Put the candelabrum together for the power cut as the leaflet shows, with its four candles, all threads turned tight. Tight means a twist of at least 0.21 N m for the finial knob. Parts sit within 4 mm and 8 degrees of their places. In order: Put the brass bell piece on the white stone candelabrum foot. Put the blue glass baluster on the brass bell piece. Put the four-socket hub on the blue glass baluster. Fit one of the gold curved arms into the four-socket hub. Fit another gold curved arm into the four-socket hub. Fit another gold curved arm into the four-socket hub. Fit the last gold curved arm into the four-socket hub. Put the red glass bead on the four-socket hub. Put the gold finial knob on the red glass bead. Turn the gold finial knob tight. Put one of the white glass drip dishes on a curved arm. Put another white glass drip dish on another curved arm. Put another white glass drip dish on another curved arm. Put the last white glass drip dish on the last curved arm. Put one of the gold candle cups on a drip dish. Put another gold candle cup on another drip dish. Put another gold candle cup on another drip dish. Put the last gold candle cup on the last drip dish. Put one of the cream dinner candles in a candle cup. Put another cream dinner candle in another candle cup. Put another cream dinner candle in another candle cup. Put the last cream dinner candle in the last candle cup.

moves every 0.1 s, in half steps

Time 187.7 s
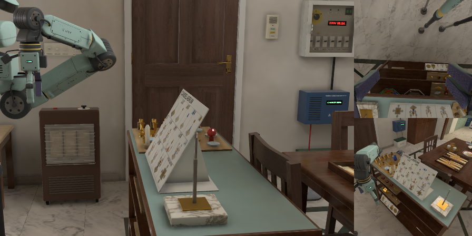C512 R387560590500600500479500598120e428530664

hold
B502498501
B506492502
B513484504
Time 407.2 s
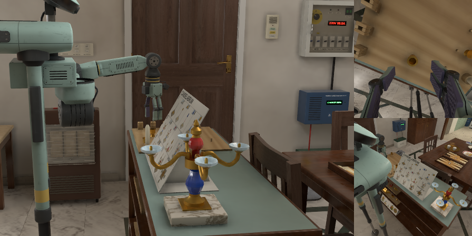C512 R473603740500600500558500418071e389556711

R503508505
R503500501
hold
R502502499500500500473
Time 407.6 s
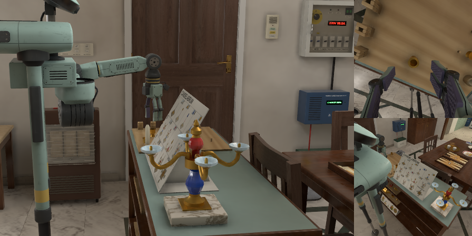C512 R473603740500600500558500418071e389556711

R502520499
R502540499
R500556500
R500560500
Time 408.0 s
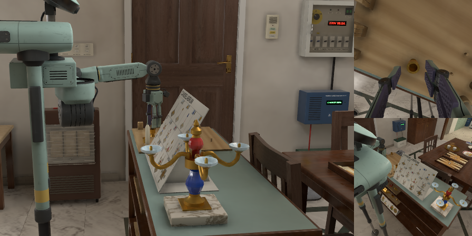C512 R473612740500600500558500418044e388560711

R500546500
R500528500
R500512500
hold
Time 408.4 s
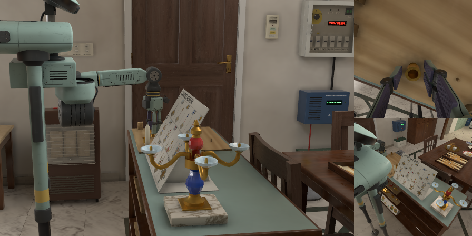C512 R473618740500600500558500418044e388563712

hold
R500500500500500500474
hold
hold
hold
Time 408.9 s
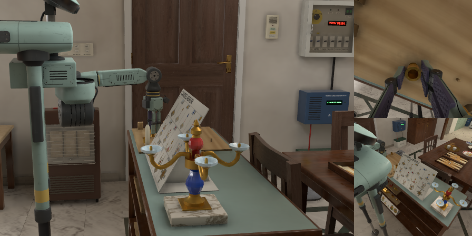C512 R473618740500600500558500418032e388563712

hold
hold
hold
hold
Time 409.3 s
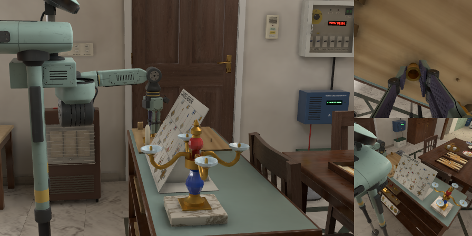C512 R473618740500600500558500418025e388563712

R499496498500500500490
R498480496
R499462489
R500448464
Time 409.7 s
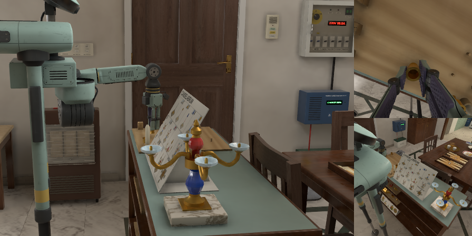C512 R473612738500600500558500418025e387561711

R501440437
R500434413
R501434402
R501436397
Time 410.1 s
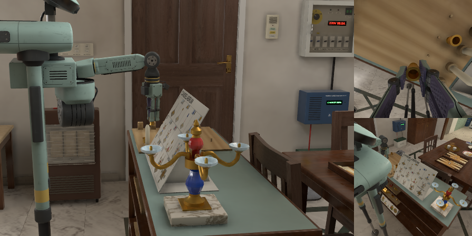C512 R473598719500600501558501418025e385553709

R503436392
R507438390
R509442391
R514444391
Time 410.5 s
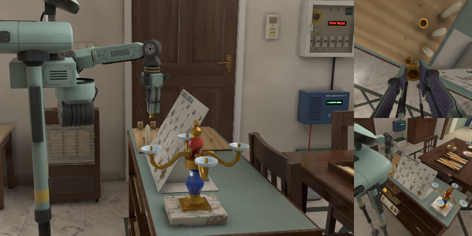C512 R475585696500600501558501418025e386543706

R517446389e543474501
R524452388e561488511
R530458388e579490513
R535462389500500500500e590484507
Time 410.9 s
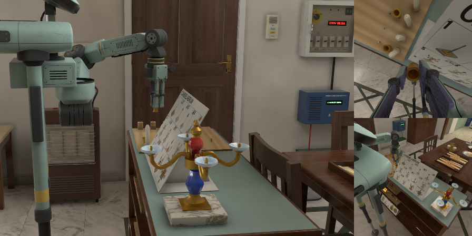C512 R480575671500600501558501418025e398538707

R539466388e606486502
R538470386e602476490
R535472385e595462476
R531472385e600470472
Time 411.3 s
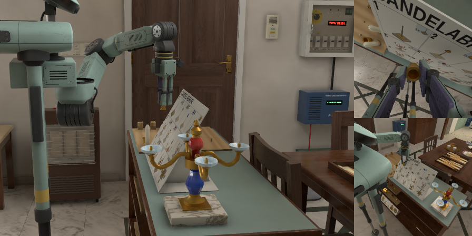C512 R488568646500600502558502418025e420531704

R525472386e609484469
R521472379e619492460
R517474380500498500500e613490449
R514476382e611490439
